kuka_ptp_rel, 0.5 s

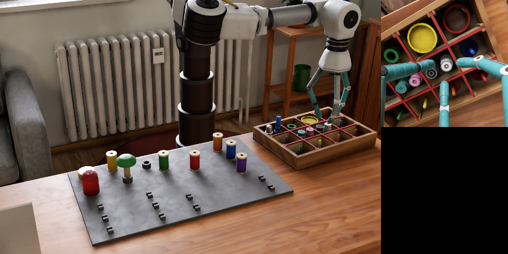R joints 75 6 -90 93 73 -89 57, 521 131 916, 0 0 -100, 86 51 0, 37, tips 0 -24 200, 24 14 200, -20 12 200. Torso joints 440. Base. Camera 1405 -830 1534, -77 44 -46, 50 87 -1

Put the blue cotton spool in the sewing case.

PTP_REL {A1 1.38, A2 15.80, A3 1.02, A4 15.63, A5 1.78, A6 -1.38, A7 -3.75}
GRIP(37.6)
SET_index({index_x -2.2, index_y -1.1, index_z 0.4})
